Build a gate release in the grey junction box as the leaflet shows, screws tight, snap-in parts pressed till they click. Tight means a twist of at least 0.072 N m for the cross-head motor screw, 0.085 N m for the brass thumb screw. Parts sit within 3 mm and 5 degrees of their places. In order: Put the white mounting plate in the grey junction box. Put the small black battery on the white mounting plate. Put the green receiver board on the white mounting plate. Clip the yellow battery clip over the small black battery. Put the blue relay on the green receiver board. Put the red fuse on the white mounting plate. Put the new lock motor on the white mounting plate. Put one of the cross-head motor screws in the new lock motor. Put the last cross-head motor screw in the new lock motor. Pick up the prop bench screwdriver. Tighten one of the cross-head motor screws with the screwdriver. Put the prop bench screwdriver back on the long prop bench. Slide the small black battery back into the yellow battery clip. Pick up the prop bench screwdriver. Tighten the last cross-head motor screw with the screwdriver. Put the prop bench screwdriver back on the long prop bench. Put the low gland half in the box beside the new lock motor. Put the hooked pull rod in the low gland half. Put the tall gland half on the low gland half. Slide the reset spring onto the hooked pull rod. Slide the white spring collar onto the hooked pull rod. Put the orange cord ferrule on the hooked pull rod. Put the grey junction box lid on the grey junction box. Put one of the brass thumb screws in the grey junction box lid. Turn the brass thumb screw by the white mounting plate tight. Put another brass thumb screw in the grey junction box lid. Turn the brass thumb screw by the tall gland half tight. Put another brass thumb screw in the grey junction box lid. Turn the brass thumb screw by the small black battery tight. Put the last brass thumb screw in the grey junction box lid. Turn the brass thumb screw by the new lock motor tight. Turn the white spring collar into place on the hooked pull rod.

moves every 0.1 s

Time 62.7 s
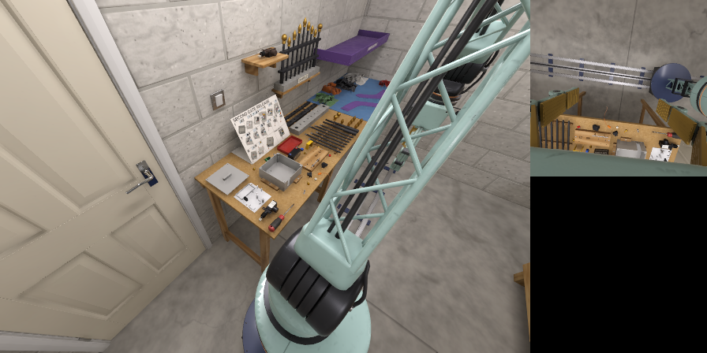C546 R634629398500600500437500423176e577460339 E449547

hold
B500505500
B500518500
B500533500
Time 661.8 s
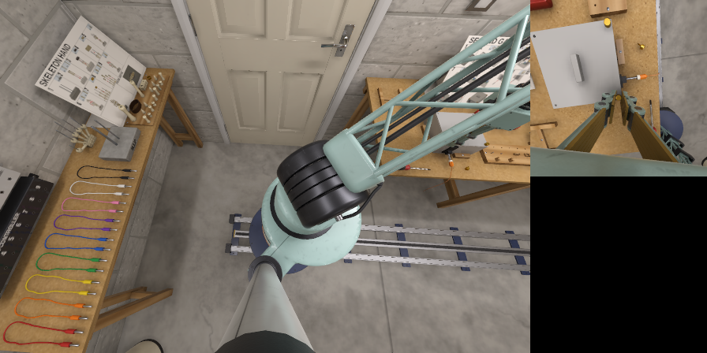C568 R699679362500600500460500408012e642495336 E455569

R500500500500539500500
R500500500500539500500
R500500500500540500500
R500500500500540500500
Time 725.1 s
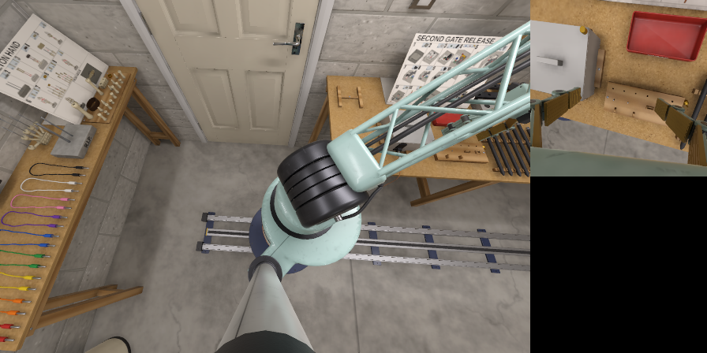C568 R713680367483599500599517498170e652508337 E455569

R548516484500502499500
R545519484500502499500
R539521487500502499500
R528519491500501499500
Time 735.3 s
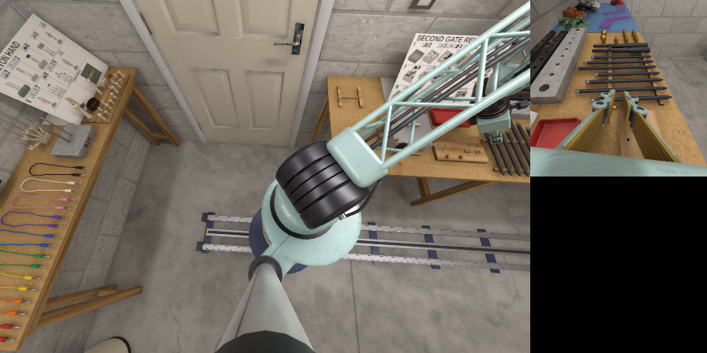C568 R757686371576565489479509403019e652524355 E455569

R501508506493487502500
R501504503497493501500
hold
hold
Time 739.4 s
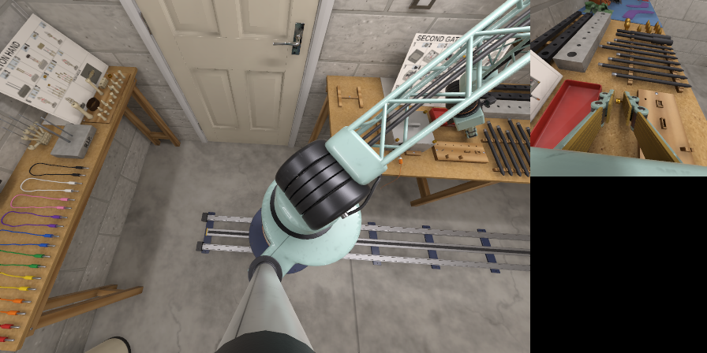C568 R743695384575566497496500400022e648528366 E455569

R500498500
R500491500
R500485500501502500516
R500485499505509499500
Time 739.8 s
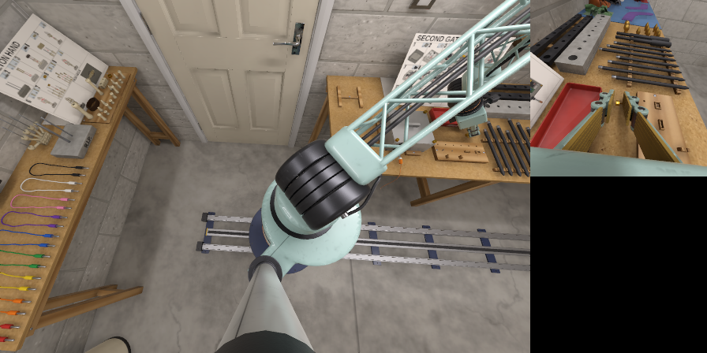C568 R743692384575566497495501400022e647525365 E455569

R500490499510517498500
R500493499514522498500
R501494499515525497500
R501496498515525496500
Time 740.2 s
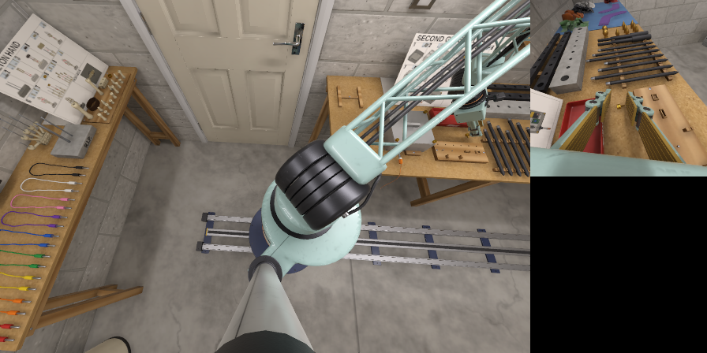C568 R743688384575565489471518406038e644523368 E455569

R500497499515525496500
R499497497515525496500
R500497497515525496500
R500498497515525495500
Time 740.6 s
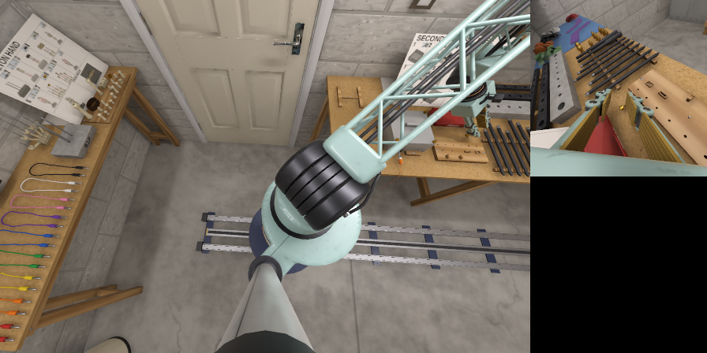C568 R743686382572565475438543435038e642525372 E455569

R501497497515525495500
R501497497515525495500
R500498496515525494500
R500498496515525494500
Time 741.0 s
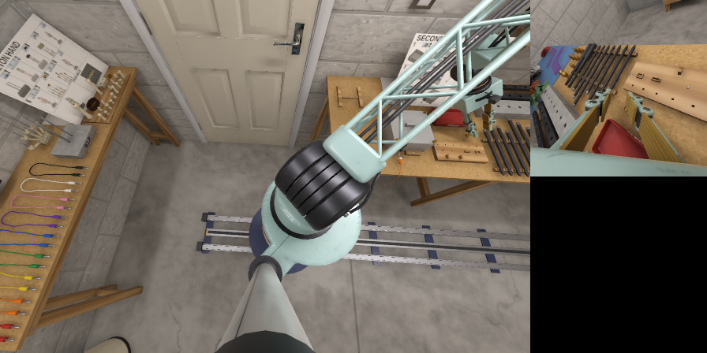C568 R743685381565567464424560475038e642527374 E455569

R501498497515524494500
R501498496515524494500
R501499496515525494500
R501499496514525494500
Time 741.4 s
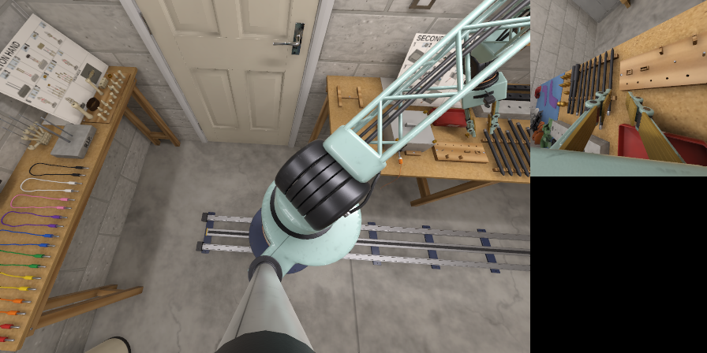C568 R744685380558570458428568513038e642528374 E455569

R501499497514525494500
R501500497514524494500
R501500497514525494500
R501501497514525494500
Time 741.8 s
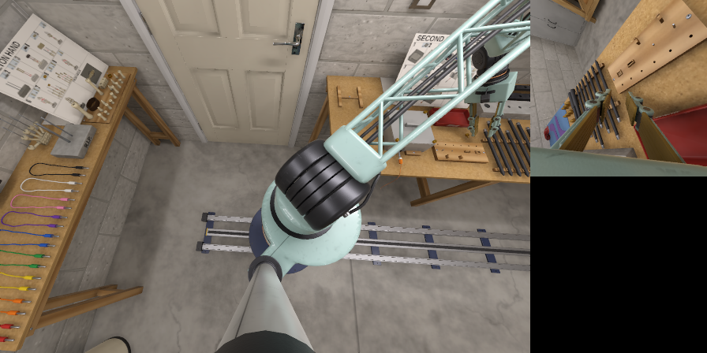C568 R744684378547575453451566557038e645530373 E455569

R501501498514525494500
R501501497514525494500
R501501498514525495500
R501501499514525495500
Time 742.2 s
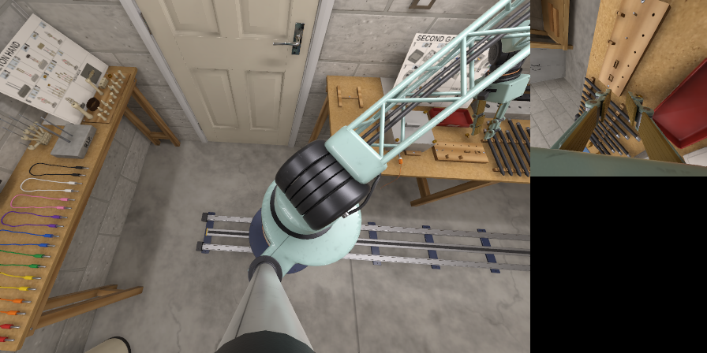C568 R744685377537580453480556580038e648531369 E455569

R501501499512524495500
R501501499507515497500
R500501500
R500499500501500500500
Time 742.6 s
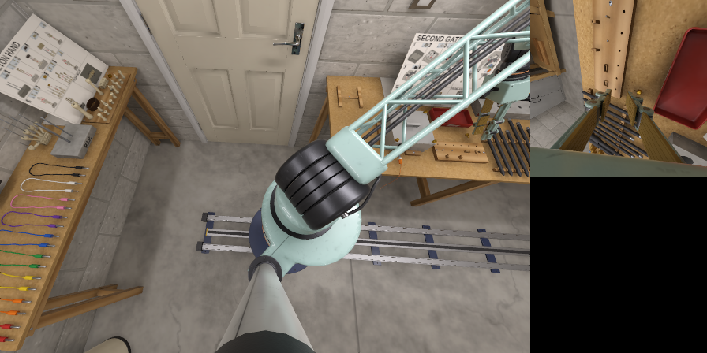C568 R745685377529585455508544589038e650532367 E455569

R500499500
R500500500
R500501501501501500500
R500501500505511498500
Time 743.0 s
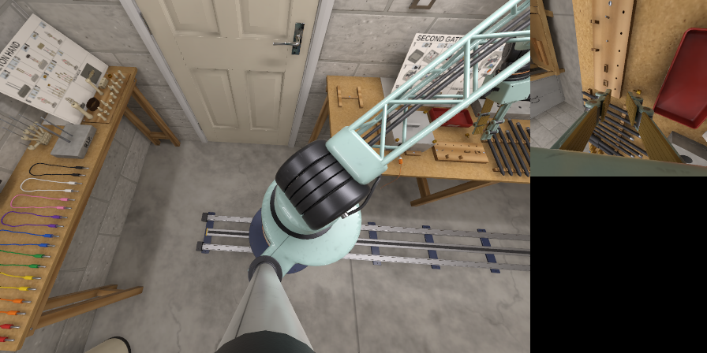C568 R745685377529585456508543590038e650531366 E455569

R501502500510521496500
R501503501512526496500
R501503502513527496500
R501503503513527496500
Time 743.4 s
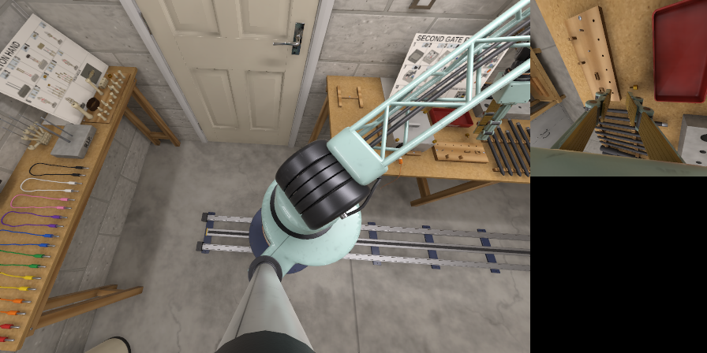C568 R745686377520590461543527586038e653532363 E455569

R501503503513527497500
R501504504513527497500
R501505504513527498500
R501504506513527498500
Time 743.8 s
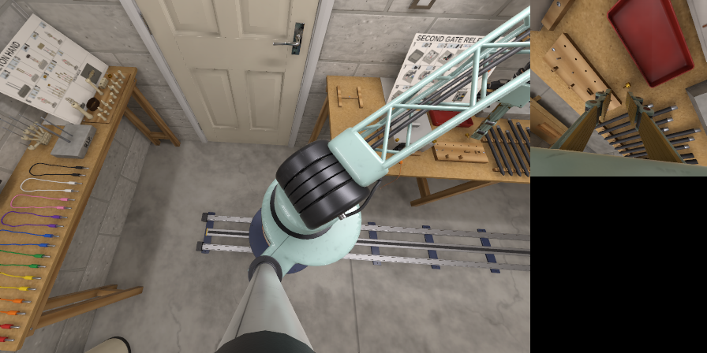C568 R745688379511595472576510564038e656533358 E455569

R502505507513527499500
R501506508512527499500
R501506509513527500500
R501506511513527501500
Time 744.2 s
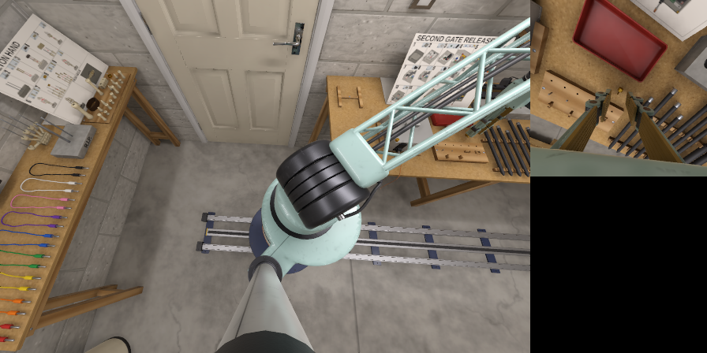C568 R745690383504599485596500528038e659534352 E455569

R502505510512525501500
R500505509510520501500
R499503506507513501500
R501502503505507501500
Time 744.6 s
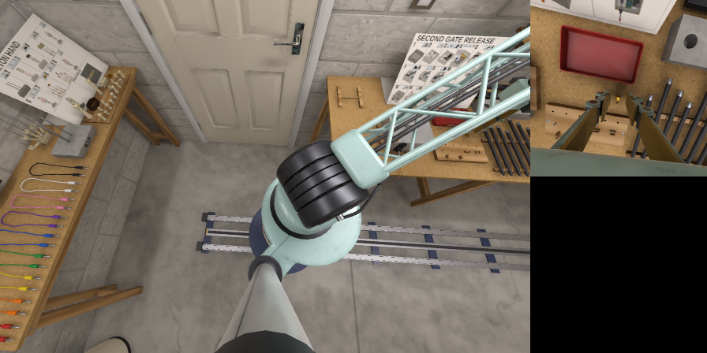C568 R746692387500600498600500498038e662535349 E455569

hold
R500500499501500500500
hold
R499501500500499500491
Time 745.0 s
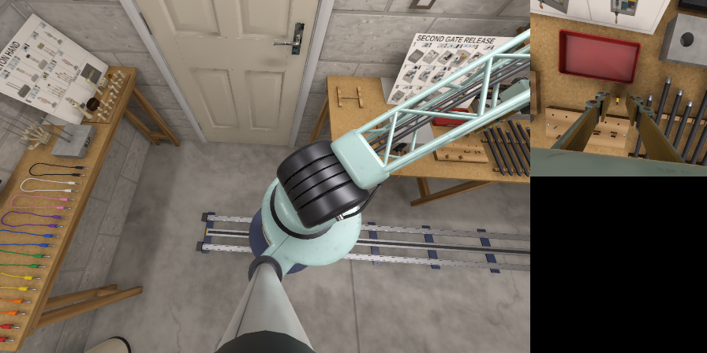C568 R746692387500600500600500496038e662534348 E455569

R500506500
R500511500500499500500
R500513500
R500511500500499500500
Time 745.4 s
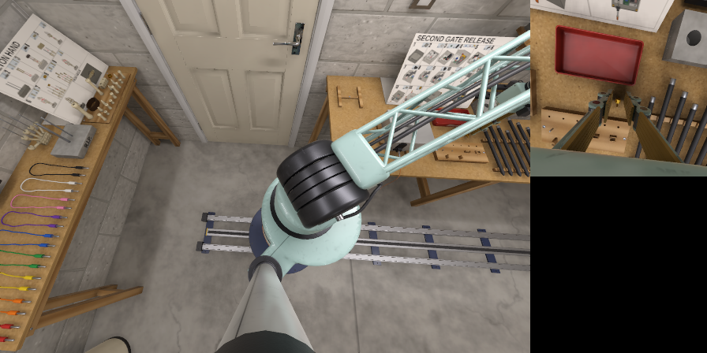C568 R746695387500600500600500497029e663537348 E455569

R500506500
hold
hold
hold
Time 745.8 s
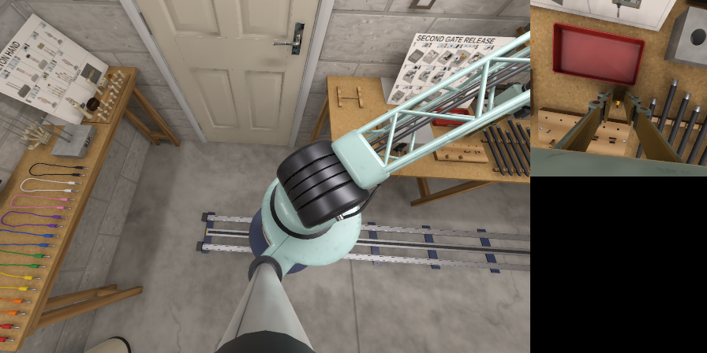C568 R746697387500600500600500498029e663538348 E455569

R500500500500500500471
hold
hold
hold
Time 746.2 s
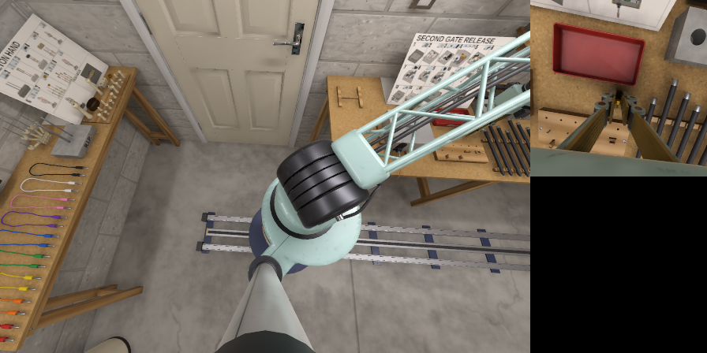C568 R746697387500600500600500498013e663538348 E455569

hold
hold
hold
hold
R499492498499498500500
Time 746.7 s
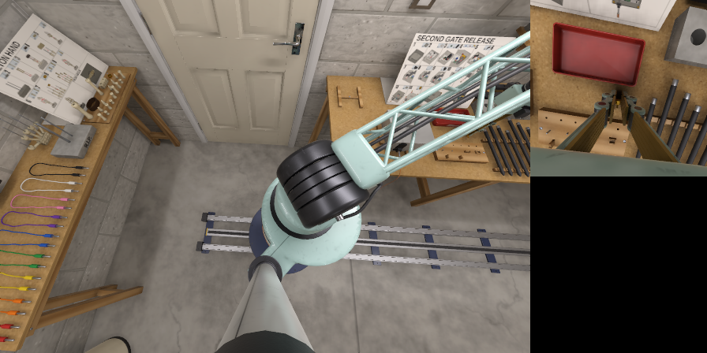C568 R746697387500600500600500498012e663538348 E455569

R498484495498495501500
R495480487495489504500
R493484479491483507500
R490486475488480508500
